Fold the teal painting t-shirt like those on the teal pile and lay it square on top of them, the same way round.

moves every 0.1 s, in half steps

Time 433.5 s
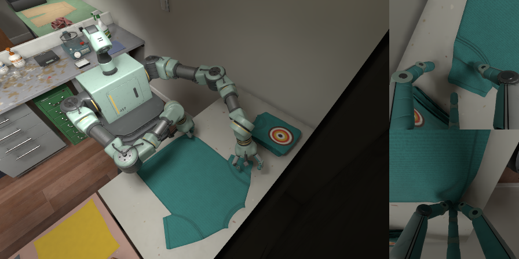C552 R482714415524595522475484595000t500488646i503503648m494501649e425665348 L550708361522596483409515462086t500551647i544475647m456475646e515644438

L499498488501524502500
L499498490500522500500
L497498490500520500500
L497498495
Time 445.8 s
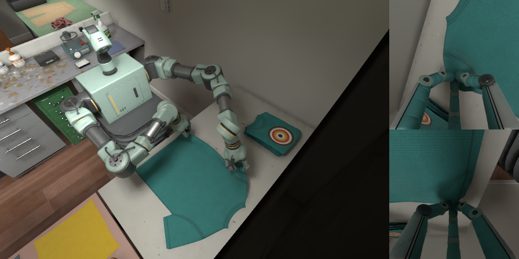C552 R477706411527593526475481595000t500488646i503503648m494501649e419663341 L537700352526595482406521474003t500511644i507497642m492496643e511638432

R476482479503500495500 L469472477e479494468
R476484481 L469476477500498494500e478498471
R478488479503500495500 L467480476500498494500
R478492481 L467484478502498493500
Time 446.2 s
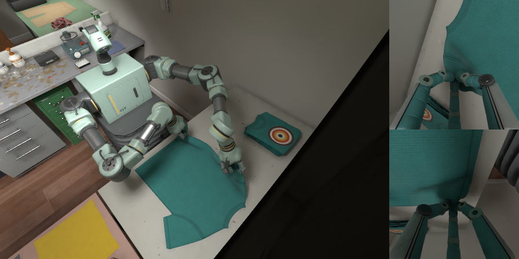C552 R474704408529592527474480595000t500488646i503503648m494501649e415663337 L533696347530594482407525473003t500511644i507497642m492496643e507636428

R478494481 L470488479500498494500
R479494485501500498500 L474490480501498496500
R484494486 L477492483501500496500
R485496490 L480494487501500496500
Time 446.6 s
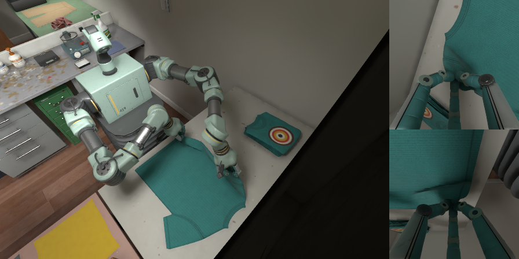C552 R471703404531591528474480594000t500488646i503503648m494501649e411663334 L528694344533593483408528472003t500511644i507497642m492496643e504634424

R490498494502500499500 L485496491
R493498498
hold
hold
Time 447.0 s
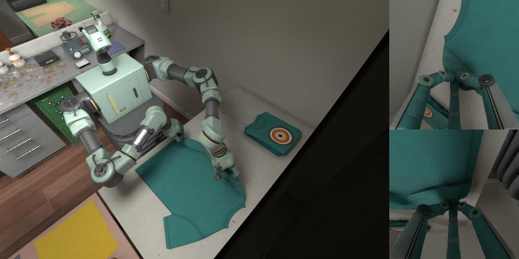C552 R470703403531591529474479594000t500488646i503503648m494501649e409664333 L527694342534592483408529472003t500511644i507497642m492496643e502634423

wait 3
R499498502 L499498502
hold
hold
R494498502 L494498500
R488498501 L488496493499498498500
R480498501501500498500 L482498488
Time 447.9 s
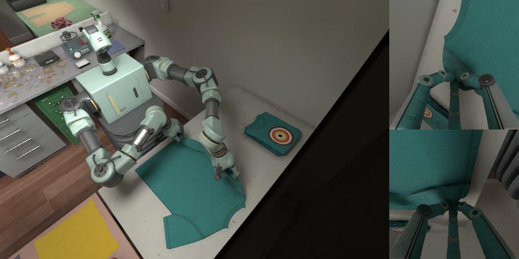C552 R469703403531591529474479594000t500488646i503503648m494501649e409664333 L526694342534592483408529472003t500511644i507497642m492496643e502634422

R474498503 L479498485
R470498504 L479498483501500496500
R468500504501500498500 L478500481
R468500504 L476502479501498496500
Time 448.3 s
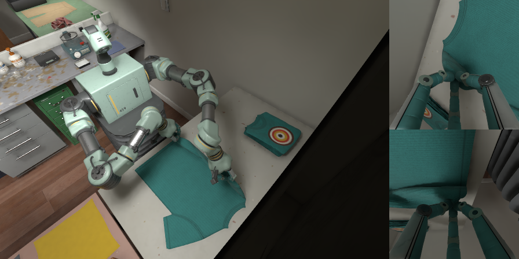C552 R465703404532590530474478594000t500488646i504503648m494501649e406665331 L523694339536592484409531472003t500511644i507497642m492496643e499635419

R469502502 L476504479499498496500
R472502497502500499500 L474506478498498494500
R475504492502500499500 L474508478
R479506489503500497500 L474512478500498494500
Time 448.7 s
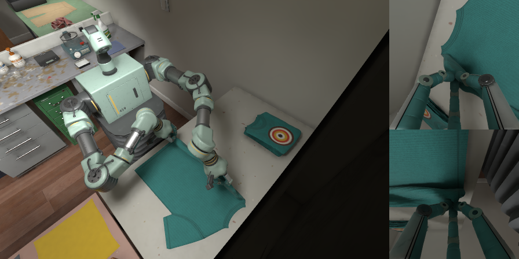C552 R460704403533589531474478594000t500488646i504503648m494501649e403666329 L519696335539591484410533471003t500511644i507497642m492496643e495636415

R480508487 L474514478
R482510486 L472516480501498496500
R482510486501500498500 L474518480501498496500
R482512488 L475520482500498494500
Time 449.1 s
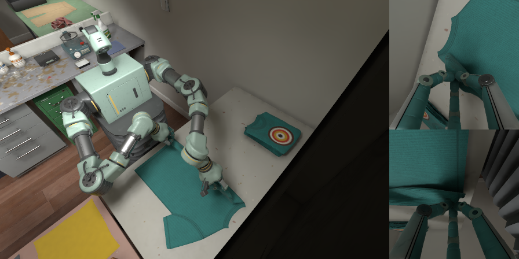C552 R457706401534589532473477594000t500488646i504503648m494501649e398669327 L515699330541590485411535470003t500511644i507497642m492496643e490638410

R485514490501500498500 L477522483
R487514489501500498500 L480524487498498494500
R487516491501500498500 L480526489
R488516493501500498500 L483526490498498494500
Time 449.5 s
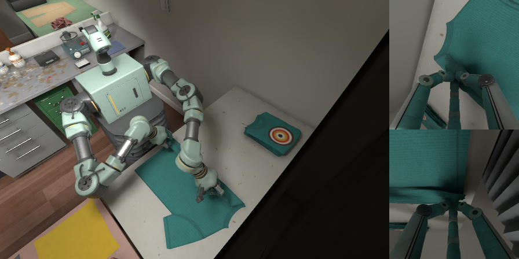C552 R455708398535588533473476593000t500488646i504503648m494501649e393672325 L512703327544589485413538469003t500511644i507497642m492496643e486641406

R490516494501500498500 L485526490
R493516496501500498500 L486526493500500494500
R493516496 L491526496
R495516497502500499500 L491524498501498496500
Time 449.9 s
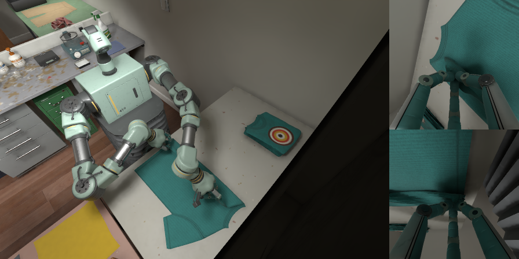C552 R453712397536587534473476593000t500488646i504503648m494501649e389675325 L509708325547587486414541469003t500511644i507497642m492496643e482645404

R496514499501500498500 L494524500499498496500
R498514501 L494522500499498496500
R496514501501500498500 L496520501
R499512502 L496518501499500498500
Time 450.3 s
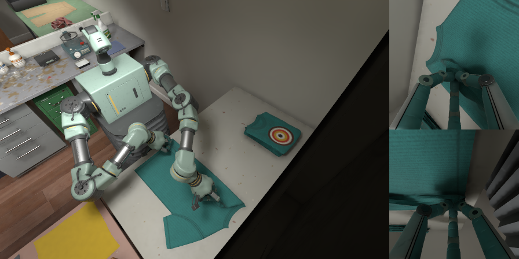C552 R453714396537586534472475593000t500488646i504503648m494501649e387678324 L509712324549586486415543468003t500511644i507497642m492496643e481648402

R499508502 L499514502501500498500
L499508504
hold
R499500502
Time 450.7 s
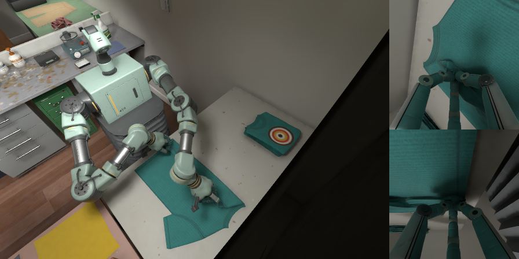C552 R453716396538586535472475593000t500488646i503503648m494501649e386679324 L509715324550586487416544468003t500511644i507497642m492496643e480650402

L499498504
hold
hold
hold
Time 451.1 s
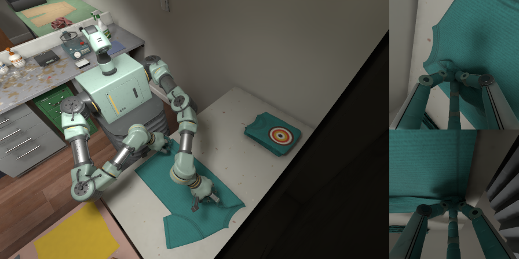C552 R452716396538586535472475593000t500488646i503503648m494501649e386679324 L509715324550586487416544468003t500511644i507497642m492496643e480650402

R501498504
L500496506
hold
R501498504 L502496506
hold
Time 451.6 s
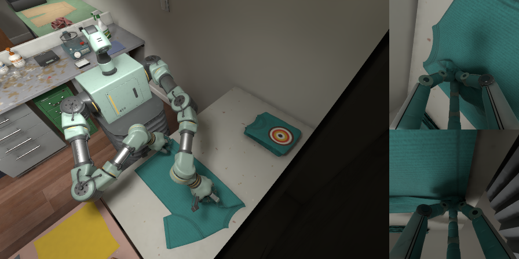C552 R453716397538586535472475593000t500488646i503503648m494501649e386679324 L509715324550586487416544468003t500511644i507497642m492496643e480650402

hold
hold
R501494504 L502492506
R503490505 L502486508
R506482509 L507476513
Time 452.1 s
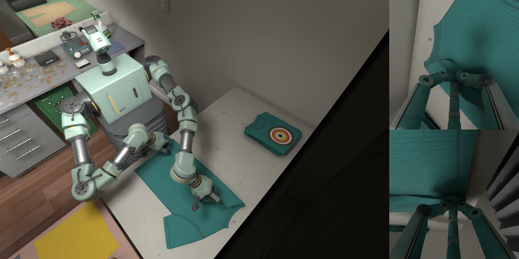C552 R453715397538586535472475593000t500488646i503503648m494501649e387679325 L509714325550586487416544468003t500511644i507497642m492496643e480649402

R509478512 L512466515501498502500
R512472515 L518454520503498503500
R515468519 L521446524503500503500
R520464522 L529442530503500503500
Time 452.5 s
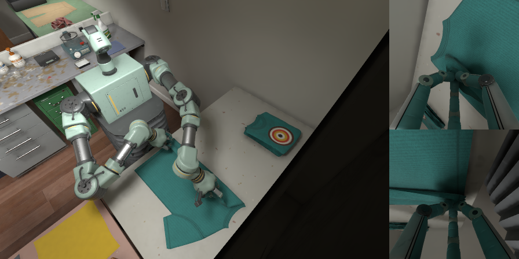C552 R455711399538586535472475593000t500488646i504503648m494501649e390676325 L512707328548587488415543468003t500511644i507497642m492496643e483644404

R523464525 L534446535503500503500
R528468528 L539450539503500503500
R529474530 L543456545505500503500
R531480531 L543466547505500505500
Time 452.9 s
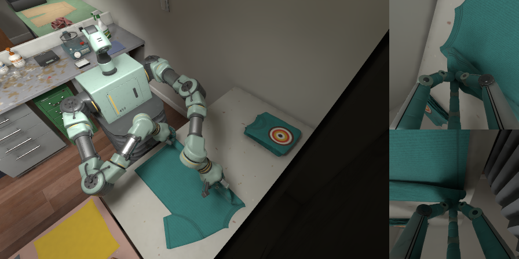C552 R460706403538586535472475593000t500488646i504503648m494501649e398673328 L519699334547588490415542469003t500511644i507497642m492496643e489638409

R531484531 L545472544
R526488528 L540480541503500503500
R523492525 L534484535
R515494519502500499500 L526488526502500501500
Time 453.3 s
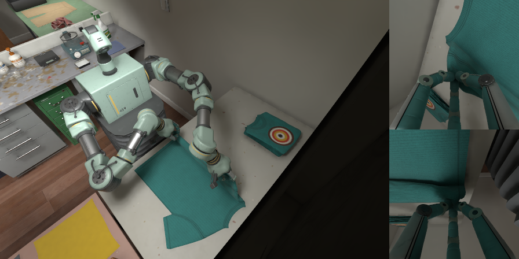C552 R465704408538586535472475593000t500488646i503503648m494501649e404671331 L526696340545589491414541470003t500511644i507497642m492496643e495634415

R509496512 L515492519
L506496509
R498498501 L496498501502498499500
R493500498 L488502495
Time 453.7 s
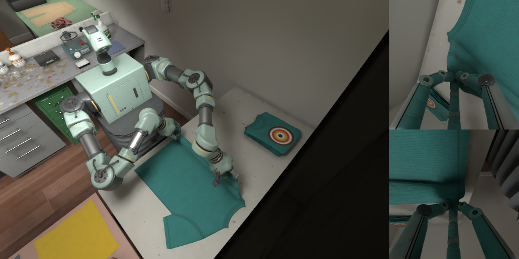C552 R466704409538586535472474592000t500488646i503503648m494501649e406672332 L527695341545589493414541470003t500511644i507497642m492496643e496634416

R488502493501500498500 L482504488503498497500
R485504490 L478508485503498495500
R482506486503500495500 L474510480505498495500
R482508486503500495500 L472516479505498495500
